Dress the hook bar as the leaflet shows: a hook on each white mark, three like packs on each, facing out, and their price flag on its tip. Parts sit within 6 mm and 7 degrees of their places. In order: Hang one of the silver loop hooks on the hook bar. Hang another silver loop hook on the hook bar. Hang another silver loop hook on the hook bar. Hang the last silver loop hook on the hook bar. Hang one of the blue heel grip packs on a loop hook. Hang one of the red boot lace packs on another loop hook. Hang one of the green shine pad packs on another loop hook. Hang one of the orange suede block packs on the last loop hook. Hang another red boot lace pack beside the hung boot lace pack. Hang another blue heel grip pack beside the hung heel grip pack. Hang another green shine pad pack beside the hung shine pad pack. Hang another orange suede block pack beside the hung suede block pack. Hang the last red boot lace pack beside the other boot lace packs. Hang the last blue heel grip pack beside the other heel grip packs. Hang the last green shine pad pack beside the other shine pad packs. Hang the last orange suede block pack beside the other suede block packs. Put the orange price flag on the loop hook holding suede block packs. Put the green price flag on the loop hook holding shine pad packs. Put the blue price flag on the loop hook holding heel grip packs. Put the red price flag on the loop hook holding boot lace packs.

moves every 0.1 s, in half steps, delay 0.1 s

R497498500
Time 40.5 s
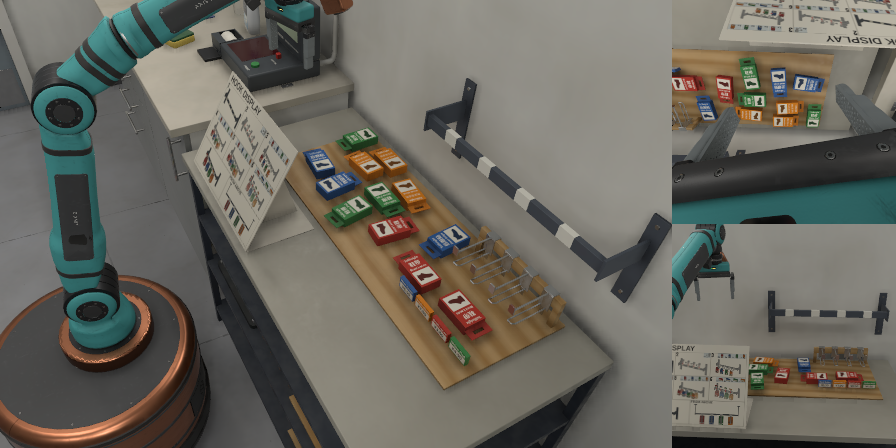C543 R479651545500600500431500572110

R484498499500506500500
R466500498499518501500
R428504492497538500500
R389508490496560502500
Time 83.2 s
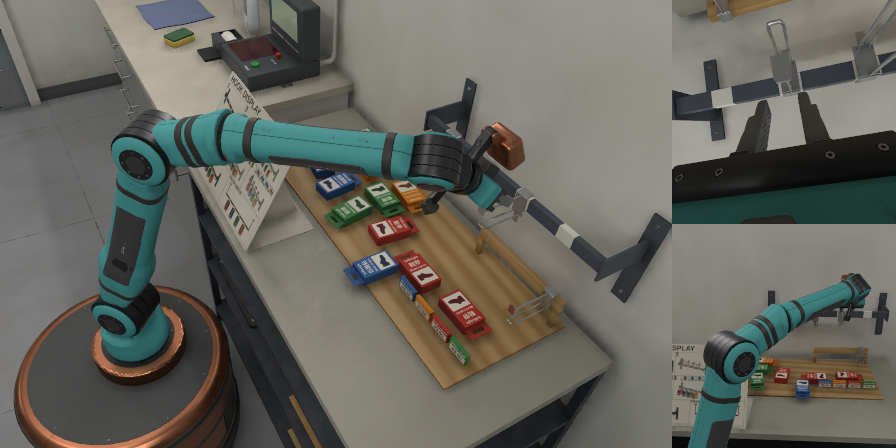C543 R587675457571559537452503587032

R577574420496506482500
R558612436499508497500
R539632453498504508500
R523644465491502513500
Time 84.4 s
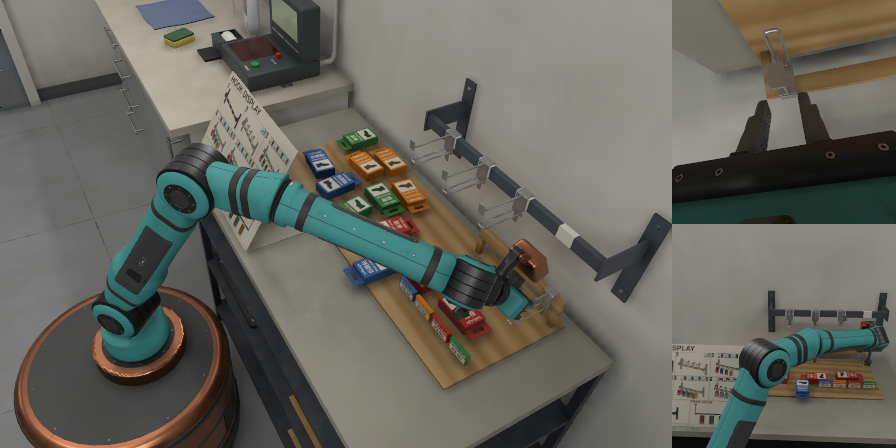C543 R607730438569562537452502588032

R497500501
hold
hold
R511510506
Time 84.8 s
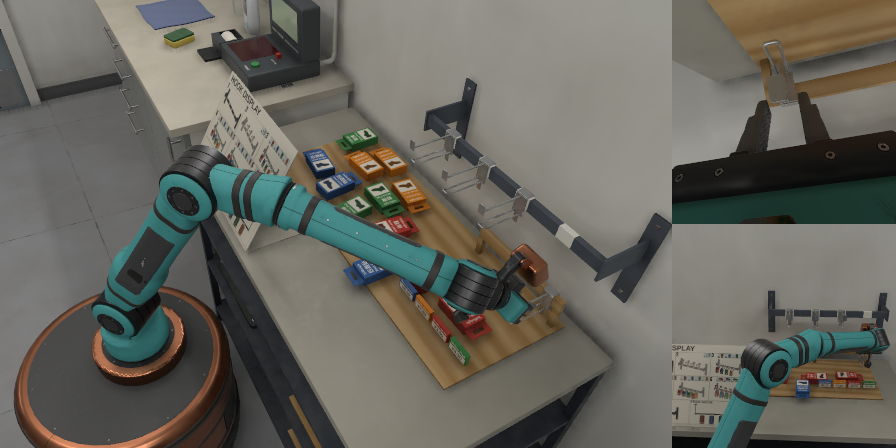C543 R607732438568563537452500588032

R522520514
R529528518499502502500
R525524516
R515512510
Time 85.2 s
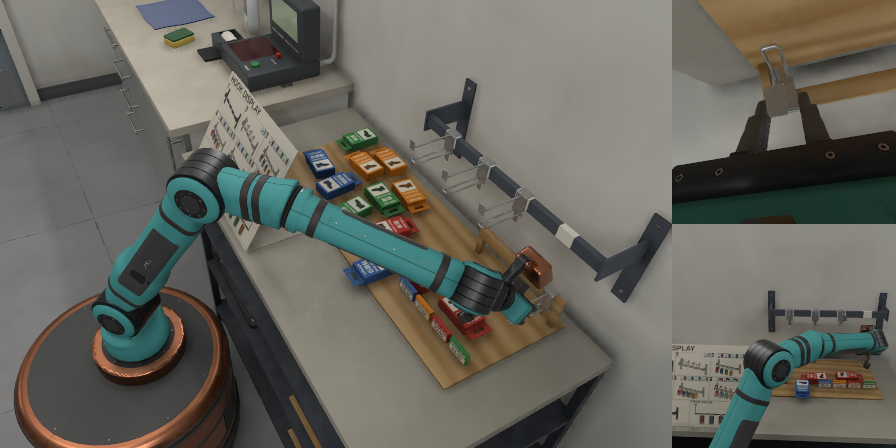C543 R611736440568563537452500588032

R507506504
hold
hold
R497498501501500498468
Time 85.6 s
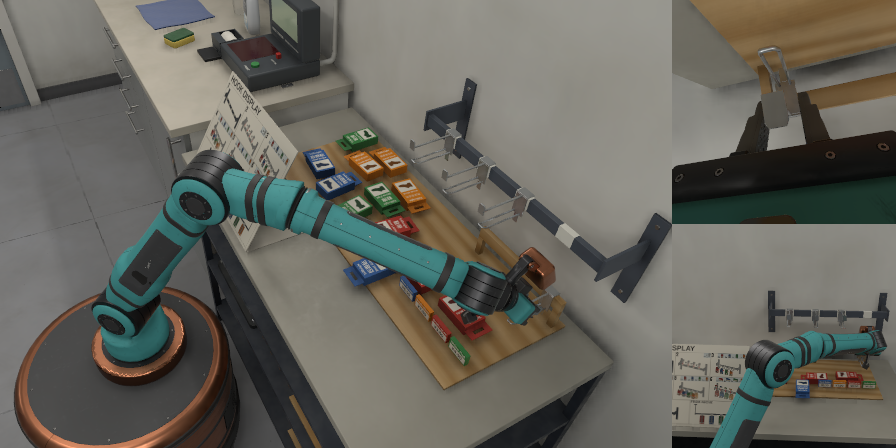C543 R613737441568563537453500588032

hold
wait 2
R498496499500500500500
hold
hold
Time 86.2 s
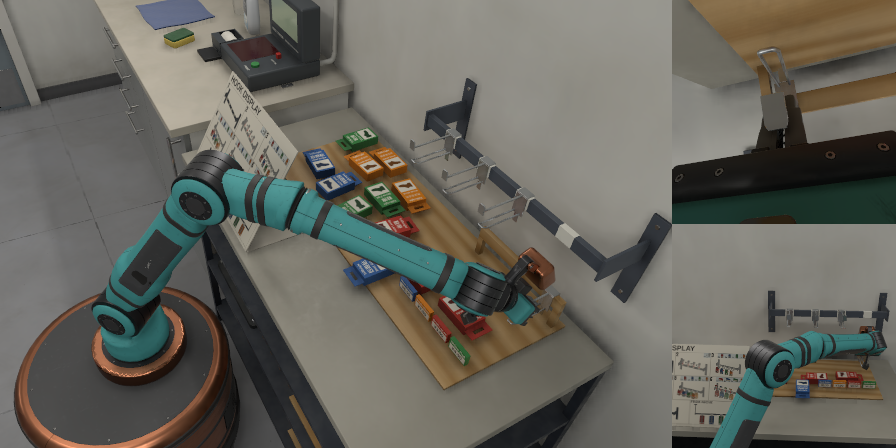C543 R613738441568563537452500588004

R497486501
R497474501
R497458501
R497448501
R497452501
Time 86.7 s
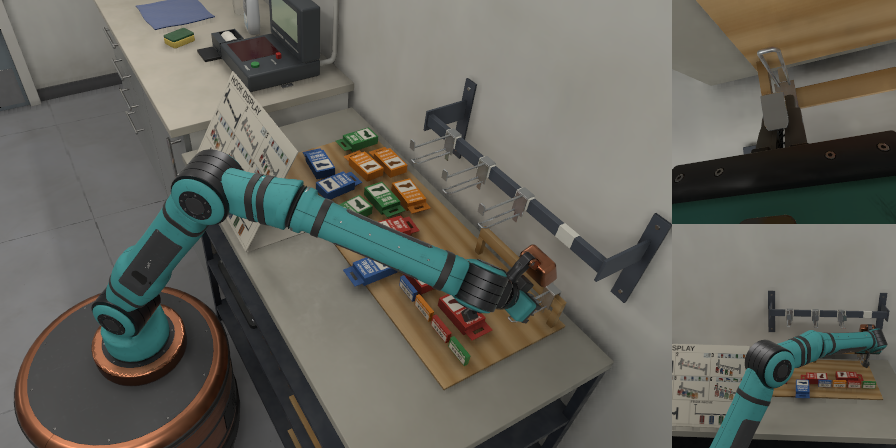C543 R613735441568563537452500588004

R494462499
R484474491
R470478484
R447480472
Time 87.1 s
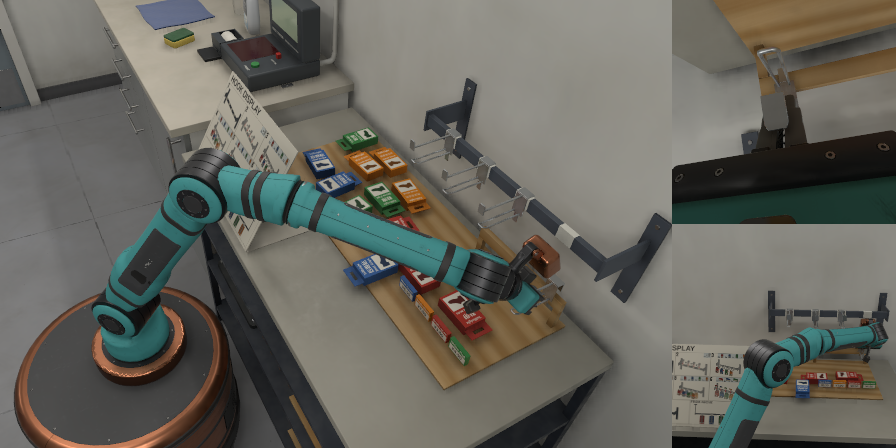C543 R612728441568563537452500588004

R431474463497498496500
R436450454480484478500
R454418455462470461500
R470388460449456460500
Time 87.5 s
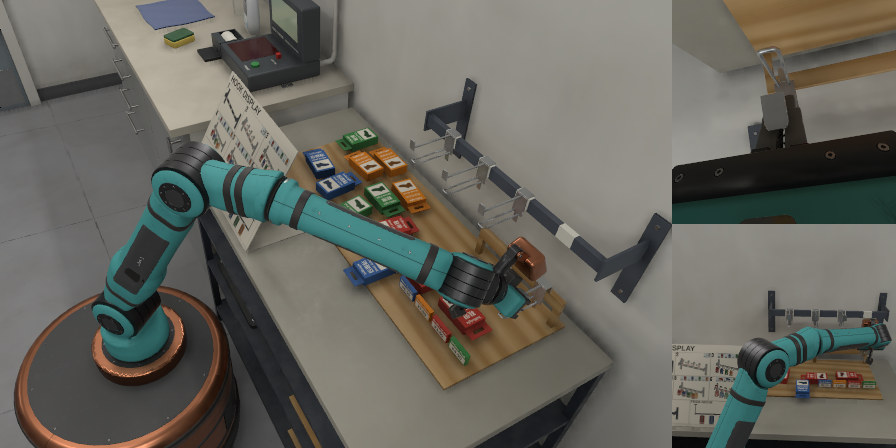C543 R602724435570562537450504587004

R476370470450452475500
R472362477462466501500
R466364484476488521500
R472364494501520530500
